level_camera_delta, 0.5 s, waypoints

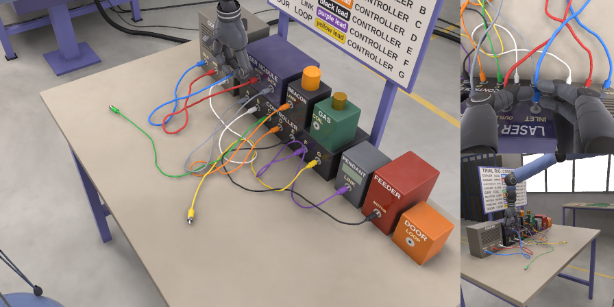R 11 730 1057, 7 100 5, -56 0 83, 5, tips 0 -17 159, 15 8 161, -15 14 160. Base. Camera 874, 0 70 71, 100 0 0

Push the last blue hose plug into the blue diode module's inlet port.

R511499508500500499495t500514492i500487493m500489495 B500500500
